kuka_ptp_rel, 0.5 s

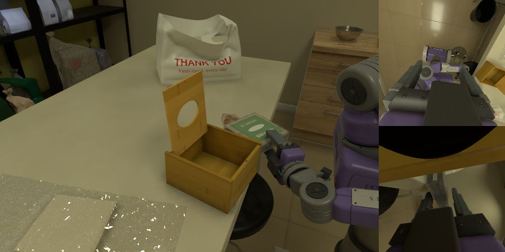R joints -45 117 -69 134 24 54 19, 86 -365 16, -82 -57 -2, -2 -1 100, 49. L joints -47 34 -16 62 -8 96 33, 428 -34 335, 0 0 -100, 0 -100 0, 94. Torso joints 330. Camera 743 -326 456, -78 -34 -53, -40 91 1

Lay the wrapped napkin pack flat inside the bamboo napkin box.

R: PTP_REL {A1 0.66, A2 -0.11, A3 0.67, A4 0.51, A5 -0.89, A6 -1.15, A7 1.34}
R: GRIP(18.6)
L: PTP_REL {A1 -0.01, A2 0.05, A3 0.00, A4 -0.22, A5 0.01, A6 0.17, A7 -0.01}
